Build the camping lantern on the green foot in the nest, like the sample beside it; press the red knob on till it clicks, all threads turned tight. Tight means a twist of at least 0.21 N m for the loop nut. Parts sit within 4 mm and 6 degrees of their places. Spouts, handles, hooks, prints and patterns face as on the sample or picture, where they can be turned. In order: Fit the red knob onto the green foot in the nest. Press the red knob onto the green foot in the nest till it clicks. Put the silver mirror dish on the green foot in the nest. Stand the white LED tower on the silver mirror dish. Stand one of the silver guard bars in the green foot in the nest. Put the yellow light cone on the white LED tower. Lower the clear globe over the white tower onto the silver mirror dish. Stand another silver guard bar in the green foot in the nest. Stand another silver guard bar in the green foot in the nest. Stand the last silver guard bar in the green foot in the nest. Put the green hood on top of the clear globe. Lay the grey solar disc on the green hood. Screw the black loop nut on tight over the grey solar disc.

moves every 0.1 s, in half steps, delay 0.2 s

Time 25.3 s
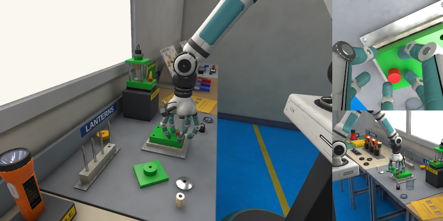C526 R518591390500600500503500600058t500462647i536488646m522530650r479529650l464489647e582450377

Rm502502499r499503499
R502492500m501503499r499503499
R502486500m501503499r499502499
R502484500m501502499
R502486500m500500499r500500499
hold
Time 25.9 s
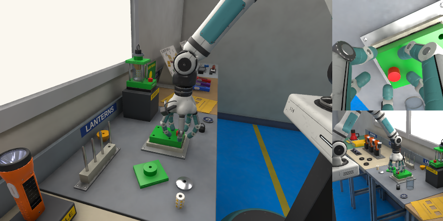C526 R518589390500600500503500600064t500462647i536488646m524533649r477533648l464489647e583449377

Rm499499499r500499499
R502498502m499499499r501499499
Rm499499499
Rm500499499
hold
R504498502502500504500t500504500i497501500m497496500r502497500l504501500
R509496507501500508500t500508500i494502500m495494500r504494500l507502500
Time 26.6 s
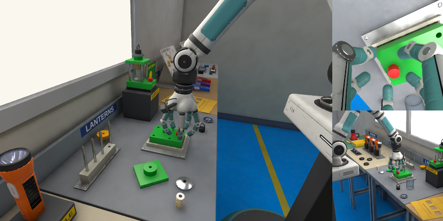C526 R518588390500600500503500600061t500462647i536488646m523532647r478532647l464489647e584448377

R511496509501500508500t500510500i491503500m494491500r506491500l510503500
R511498509501500508500t500511500i490504500m493491500r507490500l511503500
R509498507501500508500t500506500i490503500m494491500r506491500l506502500
R509498507501500506500t500506500i495502500m497495500r503495500l506502500
R507498507501500506500t500502499m499498499r501498499l502501499
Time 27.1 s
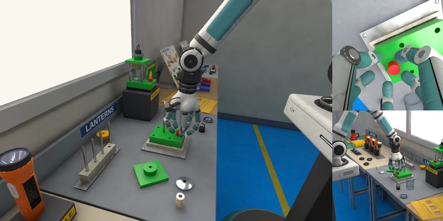C526 R520587392493600501503499600038t500474647i526492647m516522647r484522647l475492647e588446377

R507500507503500506500t500506497i494502497m496494496r505494496l508503496
R509498507503500506500t500501500i498501500m499499500r501499500l502501500
R509498507501500506500l500500501
R509498507501500506500
R507500509501500506500
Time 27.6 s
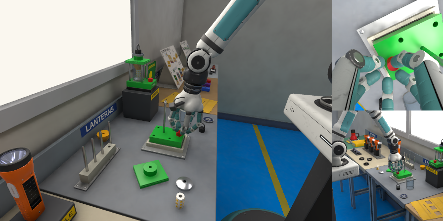C526 R521587394488599503503497600025t500479646i520494646m512516646r488516646l481494646e590444377

R509500507501500506500
R509500507501500506500
R507502507503500506500
R507506507501500506500
R506510505
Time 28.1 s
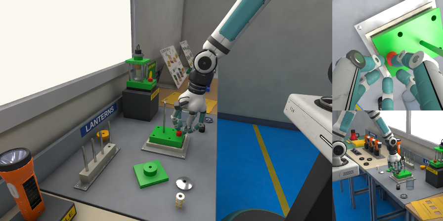C526 R523588396482598504504496600028t500478647i521494647m513518647r487518647l480494647e592444377

R504514502
R502516500
R504518500
R506524501
R506528501
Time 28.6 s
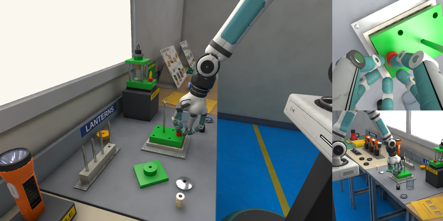C526 R523590396479598505504496600028t500478647i519494645m513518647r487518647l480494647e591444378

R508530501500500496500i503499504
Ri505499506
hold
Ri507498508
Ri508498509
